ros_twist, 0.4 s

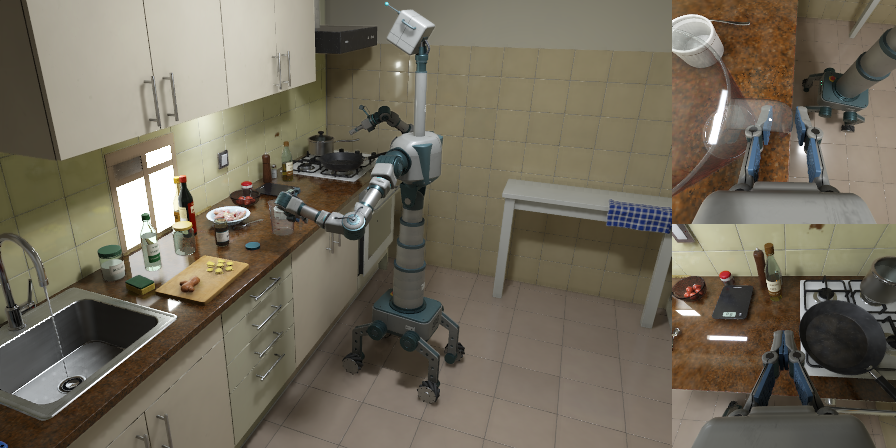R 521 -309 1193, 83 18 -53, 20 -98 -1, 0. L 373 419 956, 13 -73 -67, -99 -17 0, 30. Base. Camera -918 2245 1892, 48 -79 -40, -86 -52 0

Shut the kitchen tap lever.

right_twist: {linear: {x: 0.000, y: 0.000, z: 0.000}, angular: {x: 0.00, y: 0.00, z: 0.00}}
right_gripper: {position: 0.000}
left_twist: {linear: {x: 0.000, y: 0.000, z: 0.000}, angular: {x: 0.00, y: 0.00, z: 0.00}}
left_gripper: {position: 0.000}
cmd_vel: {linear: {x: 0.000, y: 0.000}, angular: {z: 0.000}}
